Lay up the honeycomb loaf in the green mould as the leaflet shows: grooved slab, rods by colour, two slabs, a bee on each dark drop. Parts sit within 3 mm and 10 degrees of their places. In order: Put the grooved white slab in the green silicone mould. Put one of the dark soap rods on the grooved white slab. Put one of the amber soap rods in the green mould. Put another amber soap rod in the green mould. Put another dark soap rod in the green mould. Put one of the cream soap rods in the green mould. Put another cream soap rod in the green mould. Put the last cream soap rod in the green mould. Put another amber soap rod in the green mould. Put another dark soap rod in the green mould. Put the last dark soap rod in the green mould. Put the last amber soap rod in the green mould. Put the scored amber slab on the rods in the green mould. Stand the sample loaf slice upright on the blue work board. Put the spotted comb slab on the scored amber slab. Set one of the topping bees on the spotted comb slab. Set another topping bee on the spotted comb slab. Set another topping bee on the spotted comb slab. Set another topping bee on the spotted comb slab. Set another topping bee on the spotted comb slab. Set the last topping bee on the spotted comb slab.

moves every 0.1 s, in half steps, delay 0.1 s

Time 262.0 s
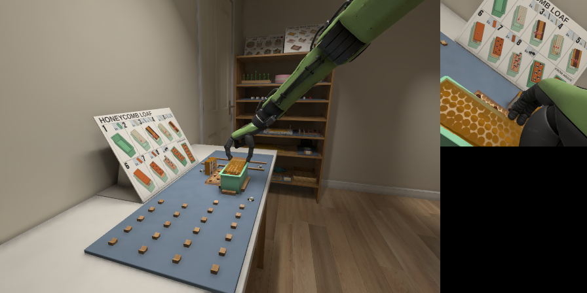C514 R516559440494600503405493529052t514513624i524580625m507580625r490544555e569470382

hold
hold
R500484500494500497500
R500470504490500497500
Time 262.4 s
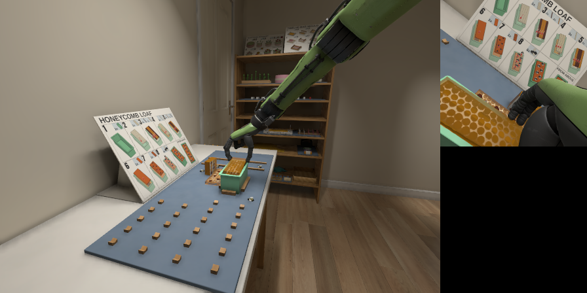C514 R516559440495600503405494529052t515513624i524580625m507580625r490544555e569469382

R498460516
R503460525498500502500
R509474527503500506500
R513492522507500507500
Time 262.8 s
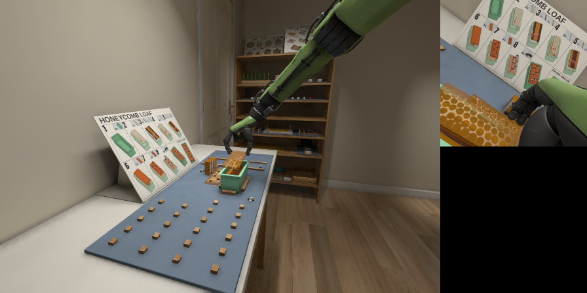C514 R516552443496600499404497529052t515513624i524580625m507580625r490544555e566466383

R511502511
R503500504
hold
hold
